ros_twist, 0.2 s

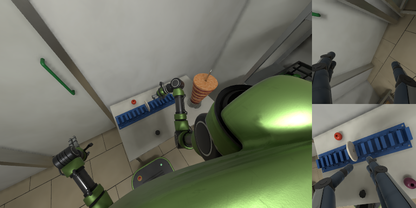R 553 -306 231, 35 9 -93, -19 -97 -17, 30, tips 0 -34 145, 12 14 157, -12 13 156. L 478 335 182, 74 22 -64, -61 -18 -77, 126, tips 0 75 145, 12 -74 147, -12 -74 147. Base. Head -29 56. Camera 95 -35 922, 49 -27 -83, -48 -88 0

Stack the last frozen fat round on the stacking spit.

right_twist: {linear: {x: 0.114, y: 0.149, z: -0.104}, angular: {x: -0.54, y: 0.32, z: 0.29}}
right_gripper: {position: 0.030}
right_thumb: {thumb_x: 0.000, thumb_y: 0.000, thumb_z: 0.000}
right_index: {index_x: 0.000, index_y: 0.000, index_z: 0.000}
right_middle: {middle_x: 0.000, middle_y: 0.000, middle_z: 0.000}
left_twist: {linear: {x: -0.001, y: 0.002, z: 0.000}, angular: {x: 0.00, y: 0.00, z: 0.00}}
left_gripper: {position: 0.126}
left_thumb: {thumb_x: 0.000, thumb_y: 0.000, thumb_z: 0.000}
left_index: {index_x: 0.000, index_y: 0.000, index_z: 0.000}
left_middle: {middle_x: 0.000, middle_y: 0.000, middle_z: 0.000}
cmd_vel: {linear: {x: 0.000, y: 0.000}, angular: {z: 0.00}}
head: {pan: 0.00, tilt: 0.00}
